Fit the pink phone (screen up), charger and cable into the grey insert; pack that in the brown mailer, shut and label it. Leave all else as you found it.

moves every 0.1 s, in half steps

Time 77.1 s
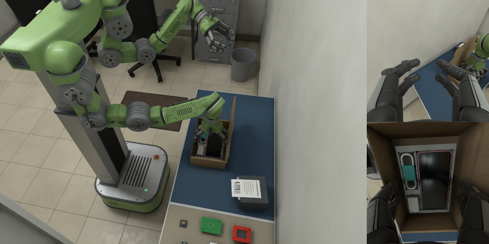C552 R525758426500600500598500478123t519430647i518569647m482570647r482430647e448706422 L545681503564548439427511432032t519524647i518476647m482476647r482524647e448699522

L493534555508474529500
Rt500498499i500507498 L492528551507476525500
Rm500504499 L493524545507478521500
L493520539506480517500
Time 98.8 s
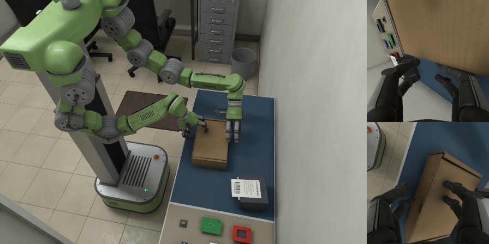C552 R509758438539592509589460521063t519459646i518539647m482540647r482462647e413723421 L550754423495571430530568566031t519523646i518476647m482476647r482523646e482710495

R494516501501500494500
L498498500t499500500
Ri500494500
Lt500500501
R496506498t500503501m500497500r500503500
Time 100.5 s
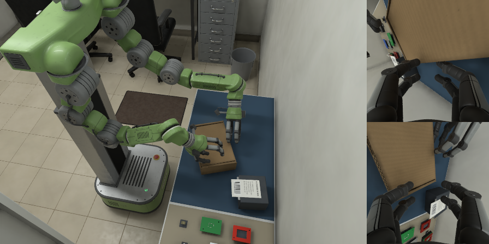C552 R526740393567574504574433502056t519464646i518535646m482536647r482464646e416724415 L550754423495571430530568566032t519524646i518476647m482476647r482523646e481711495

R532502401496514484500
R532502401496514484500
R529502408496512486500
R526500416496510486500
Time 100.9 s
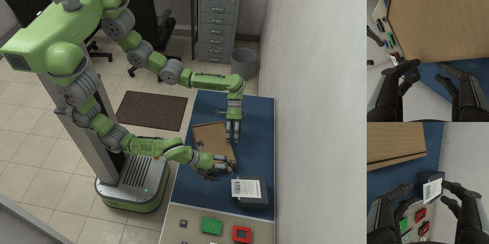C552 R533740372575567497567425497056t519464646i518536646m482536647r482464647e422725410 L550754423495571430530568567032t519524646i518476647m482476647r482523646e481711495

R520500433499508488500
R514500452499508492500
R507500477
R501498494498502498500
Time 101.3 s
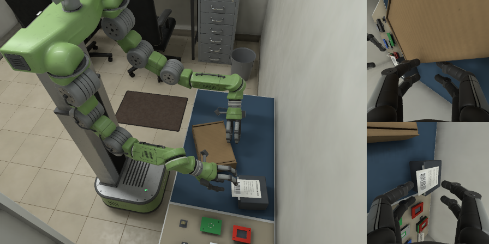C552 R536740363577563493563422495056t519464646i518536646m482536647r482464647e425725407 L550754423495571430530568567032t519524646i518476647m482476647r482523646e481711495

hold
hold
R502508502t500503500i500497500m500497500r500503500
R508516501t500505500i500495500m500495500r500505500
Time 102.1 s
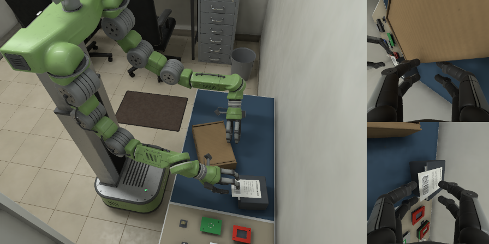C552 R540747363578562493562422495041t519471646i518529647m482529647r482471647e427726406 L550754423495571430530568567032t518524647i518476647m482476647r482523646e481711495

R512522501500502498500t500505500i500495500m500495500r500505500
R512518501t500504500i500495500m500495500r500505500
R512514501t500504500i500495500m500495500r500505500 Lt501500499
R514508500t500504500i500495500m500495500r500505500
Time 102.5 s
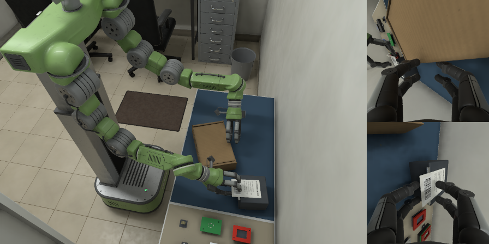C552 R543751363578562493561421494030t519476646i518523646m482523647r482477647e428727406 L550754423495571430530568566032t518524647i518476647m482476647r482523646e481711495

R510506501t500504500i500495500m500495500r500505500
R506504499t500504500i500495500m500495500r500505500
R502504500t500504500i500495500m500495500r500505500
R498502502t500504500i500495500m500495500r500505500
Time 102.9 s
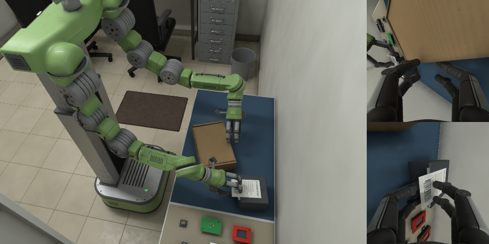C552 R545753362578562493561421494020t519481646i518517646m482518647r482483647e429727405 L550754423495571430530568566032t519524646i518476647m482476647r482523646e481711495

R494502503t500504500i500495500m500495500r500505500
Rt500504500i500495500m500495500r500505500
R494496501t500504500i500495500m500495500r500505500
R494494501t500504500i500495500m500495500r500505500
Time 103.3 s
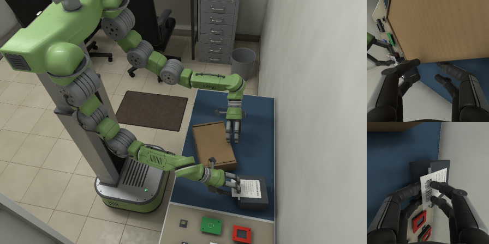C552 R544753362578562493561421494009t519486646i518512647m482512647r482488647e429727405 L550754423495571430530568566032t519524646i518476647m482476647r482523646e481711495

R494494503t500504500i500495500m500495500r500505500
R494494503t500504500i500495500m500495500r500506500
Rt500504500i500495500m500495500r500506500
Rt500504500i500499499m500499499
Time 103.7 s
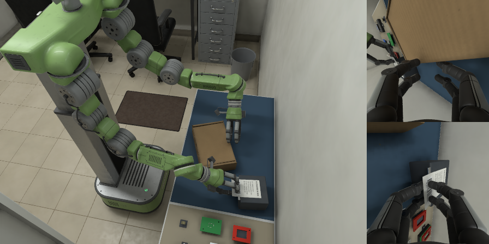C552 R543752363578562493561421494001t519491647i518508647m482509648r482492648e428727406 L550754423495571430530568566032t519524646i518476647m482476647r482523646e481711495

Rt500502500i500500499
Rt500503498i500491496m500491496r500508496
Rt500506496i500484493m500484493r500513493 Lt499500501
Rt500510495i500481491m500480491r500518490
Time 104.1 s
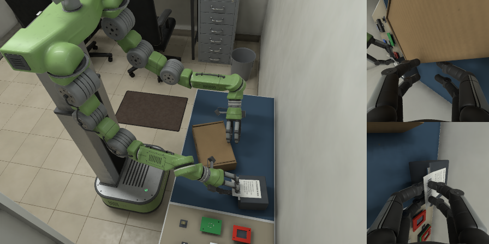C552 R544752362579561493561421494000t519493645i518507646m482507646r482493647e428727406 L550754423495571430530568566032t518524647i518476647m482476647r482523646e481711495

R496498500t500509496i500483492m500482492 L498494502t500498500i500503500m500503500r500498500
R496490500m500483492 L500476502500494502500i500502500m500502500
R496478500 L504454502499488508500t500491497i500512496m500512496r500488496
R494456503 L505436507498480514500t500498500i500502500m500502500r500498500
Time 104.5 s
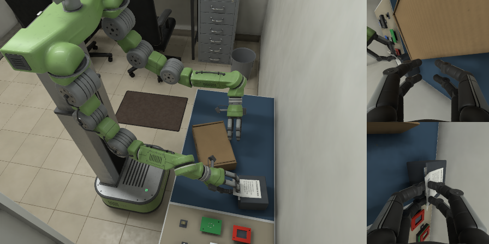C552 R544749362578562493561421494000t519494645i518506646m482506646r482495646e429726405 L552748423496570429523570568020t518519645i518483645m482482645r482517645e481710495

R493436507 L508428513496474521500t500495499i500508498m500508498r500493498
R495428527500496498500 L507442521495468525500t500488496i500518494m500518494r500483494
R498430553500492498500 L506466530495466527500t500498500i500502500m500502500r500498500
R498452581500490496500e503490506 L506482534495464527500t500504502i500493503m500493503r500507503e492512517
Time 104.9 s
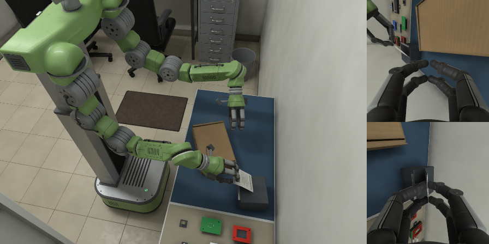C552 R543735370579561495560420496000t519494645i518506646m482507646r482495646e429724406 L553737427501568427494573568005t518513644i518491643m482491643r482509643e481708497

R496472597501488494500e477506529 L506486534495464527500
R492486604501486492500r500515493e471512530 L504488536493464527500m500493502r500507502
R494486601501486492500e473510527 L502488534493464527500
R494488603501486494500e479510525 L502488534495464529500i500499500
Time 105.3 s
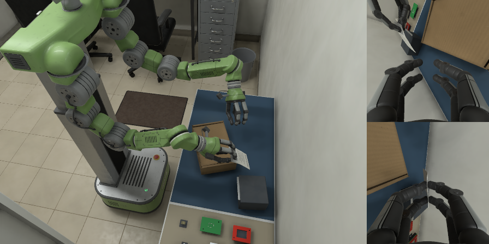C552 R542732392582557503557418501000t519494645i518506646m482506646r482495646e424726412 L555735435508566425462571559021t518519647i518482647m482481647r482519646e478710501

R494488601501486494500 L504488532495464527500
R494486601501486494500 L504490530495464527500
R494486601501486494500 L503490528495464527500
R494486597499486494500 L501490524495464527500
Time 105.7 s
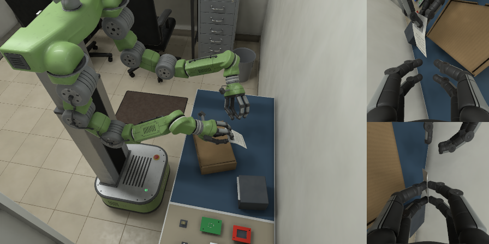C552 R541729414584553511553415506000t519494645i518506646m482506646r482495646e419727417 L556733441514565426434562542022t518519647i518481647m482481647r482519646e475711504

R493488590501488494500 L501494522495464527500
R494490569501490494500 L500494518495464527500
R496492549 L498496514495466527500
R497496525500496498500 L497498510497464527500e488506501
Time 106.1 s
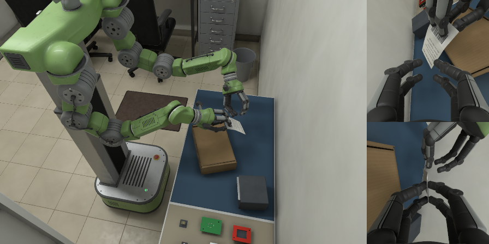C552 R541727427585550516550414509000t519494645i518506646m482506646r482495646e417727419 L557732444520567428415548520022t518519647i518481647m482481647r482519646e471711506

L497500508497464527500e488506499
L497500506495464527500e490504499
R498498500 L497498504495464527500
L497500504495466527500
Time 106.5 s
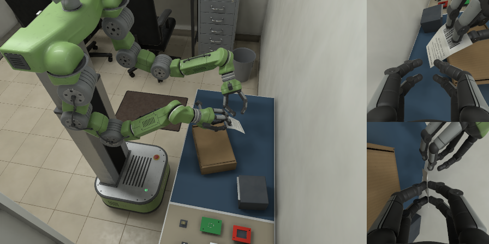C552 R541727427585550516549413510000t519494645i518506646m482506646r482495646e417727419 L556732446525569432405530495022t518519647i518481647m482481647r482519646e469712506

Rt500507497m500482491 L497500504495468523500
L497500504496474519500
L496500502497482512500
L498500500499492506500
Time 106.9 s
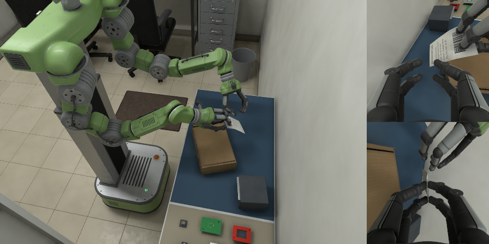C552 R541727427585550516549413510000t519494645i518505646m482506646r482495646e417727419 L556733447528571435404518478022t518519647i518481647m482481647r482519646e467711505

L498500500500498502500
hold
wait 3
R498498498
hold
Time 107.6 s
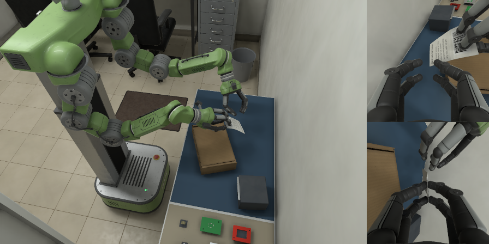C552 R541727427585550516549413510000t519494645i518505646m482506646r482495646e417727419 L556733447528571435404517478022t518519647i518481647m482481647r482519646e467711505

hold
hold
B496499498
B484496494
R494498501 B469491489
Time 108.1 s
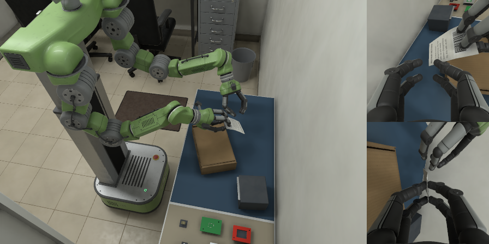C552 R539728426585551516550414509000t519494645i518505646m482506646r482495646e414727419 L555734445527571435404517479022t518519647i518481647m482481647r482519646e465711505

B459488485
B458488485
B467491488
B483496494
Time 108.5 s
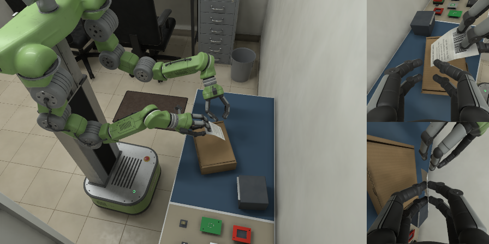C552 R516726419586549512549413507000t519494645i518505646m482506646r482495646e394727417 L533731438525571434403518482022t518519647i518481647m482481647r482519646e449711501

hold
hold
hold
Ri500484492m500482490r500514493
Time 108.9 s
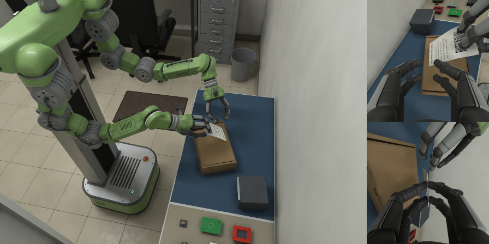C552 R520728420585551512550414507000t519494645i518505646m482506646r482495646e394727417 L536734438524571434403517483022t518519647i518481647m482481647r482519646e449711501

hold
hold
hold
hold
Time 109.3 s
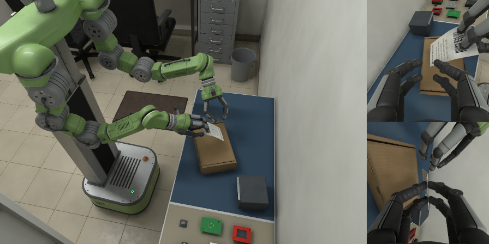C552 R517726419586550512549413507000t519494645i518505646m482506646r482495646e394727417 L533732438525571434403518483022t518519647i518481647m482481647r482519646e448711501

hold
hold
R496514500
R496532500
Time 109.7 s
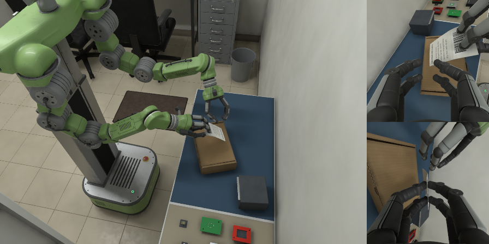C552 R518728419586550512550414507000t519494645i518505646m482506646r482495646e394728417 L535733438524571434403517483022t518519647i518481647m482481647r482519646e448711501

R500542500
R502544498 L500500498
R500542498 L503510488
R496538498 L503522473
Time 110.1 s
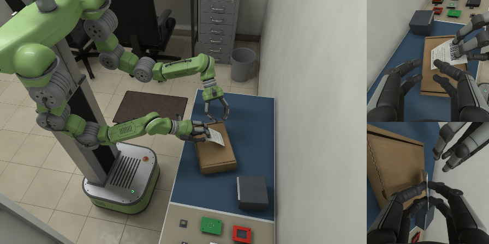C552 R518738419586550512550413507000t519494645i518505646m482506646r482495646e391730418 L535734437524571434403517483022t518519647i518481647m482481647r482519646e449711501

R492534499 L502528464
R488530499 L503528461
R488526499 L503530461
R490526499 L503532461500500500500
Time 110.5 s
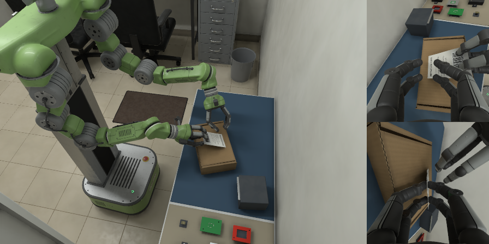C552 R517744419586550512550413507000t519494645i518505646m482506646r482495646e388731418 L536740429524571434403517483022t518519647i518481647m482481647r482519646e450712497

R492526499 L502534464
R494522501 L504530469
R494512501 L503530475
L500530482
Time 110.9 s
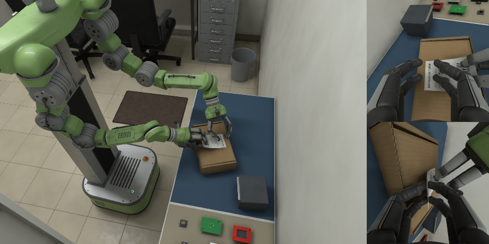C552 R516749419586550512550414507000t519494645i518505646m482506646r482495646e386732418 L537747422524571434403517483022t518519647i518481647m482481647r482519646e452713494

R498498500 L499524490
L498518498
L498518500
Lr500502502
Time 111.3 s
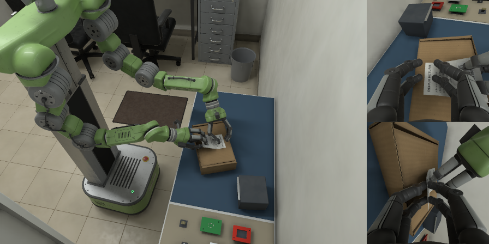C552 R515749419586550512550413507000t519494645i518505646m482506646r482495646e386732418 L537749420524571433403517483022t518519647i518481647m482481647r482517645e452713494

Lr500503503
hold
Rt500505498i500488494m500486493r500510496 L498516502r500504504
R498498500t500502499i500496498m500495498r500504499 L498518502
R496498500t500499500i500501500m500501500r500499500 Lr500505504
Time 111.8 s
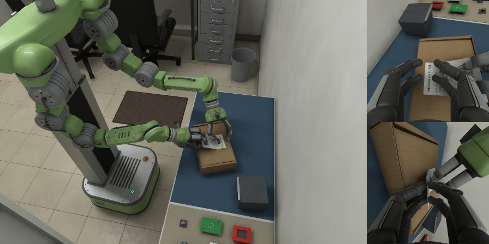C552 R515749419586550512550413507000t519493646i518506646m482506646r482494647e387732418 L537749420524571434403517483022t518519647i518481647m482481647r482517645e452713494

Rt500499500i500501500 L498520502
R496498500t500498500i500502500m500502500r500499500 Lr500506504
R496498500t500498500i500503500m500503500r500498500 L498522500
R496498500t500494500i500507500m500507500r500493499
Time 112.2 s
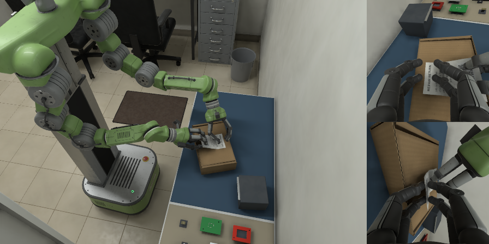C552 R515749419586550512550413507001t518490646i518508646m482508646r482492647e386732418 L537749420524571433403517483022t518519647i518481647m482481647r482517646e452713494

R496498500t500491499i500509500m500508500r500490498 Lr500507504
Rt500491499m500507500r500490498
R494498499t500493500r500493498 Lr500508504
R490502499t500496500
